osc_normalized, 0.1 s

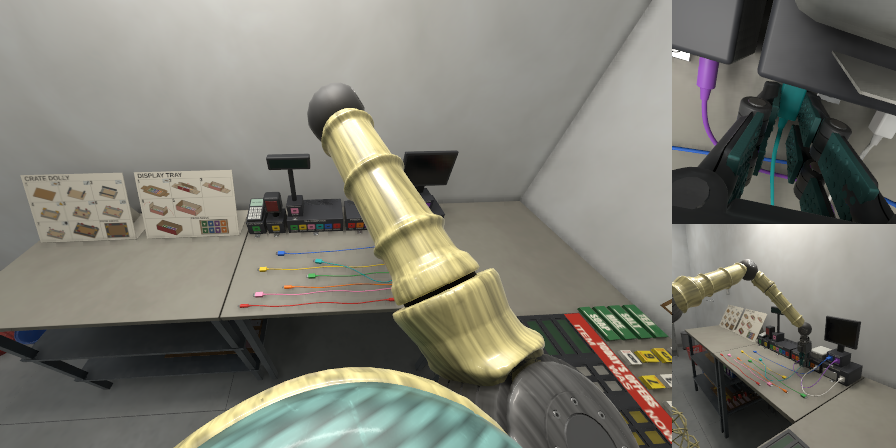R 710 -583 49, 4 -2 -100, -41 -91 0, 17. Base. Head -27 42. Camera 124 -38 762, 66 -34 -67, -46 -89 0

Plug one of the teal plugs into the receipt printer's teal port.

[0.021, -0.006, -0.003, 0.000, 0.000, 0.000, 0.99, 0.000, 0.000, 0.000, 0.000, 0.000]
